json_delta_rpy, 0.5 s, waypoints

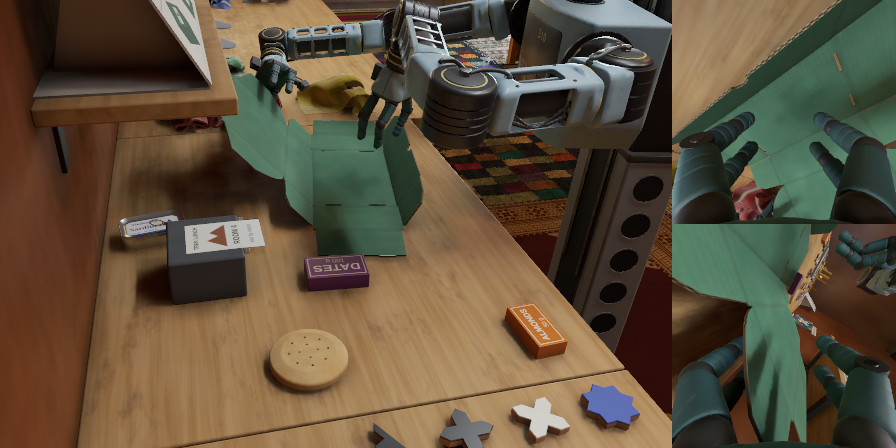R 617 -114 919, -4 97 -22, -50 18 85, 68, tips 19 -43 131, 19 41 131, -19 42 131, -19 -42 131. L 398 13 906, 21 -8 -97, 56 83 5, 60, tips 19 38 130, 19 -38 131, -19 -37 131, -19 37 131. Base. Camera 520 1129 1396, -3 -85 -53, -100 2 3

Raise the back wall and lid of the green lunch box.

{"right": {"position": {"x": 5.5, "y": 0.7, "z": -7.7}, "rotation": {"roll": 0.0, "pitch": 1.6, "yaw": -0.5}, "thumb": {"thumb_x": 0.0, "thumb_y": 0.3, "thumb_z": -0.5}, "index": {"index_x": 0.0, "index_y": 0.9, "index_z": 0.2}, "middle": {"middle_x": 0.0, "middle_y": 0.3, "middle_z": 0.1}, "ring": {"ring_x": 0.0, "ring_y": -0.6, "ring_z": 0.0}}, "left": {"position": {"x": -30.7, "y": 26.8, "z": -4.8}, "rotation": {"roll": 3.3, "pitch": 11.3, "yaw": -35.1}, "grip": 0.54, "thumb": {"thumb_x": 0.0, "thumb_y": 0.2, "thumb_z": 0.0}, "index": {"index_x": 0.0, "index_y": -0.4, "index_z": 0.0}, "middle": {"middle_x": 0.0, "middle_y": 0.2, "middle_z": 0.0}, "ring": {"ring_x": 0.0, "ring_y": -0.1, "ring_z": 0.0}}, "base": {"forward": 0.1, "left": 0.0, "turn_left": 0.0}}
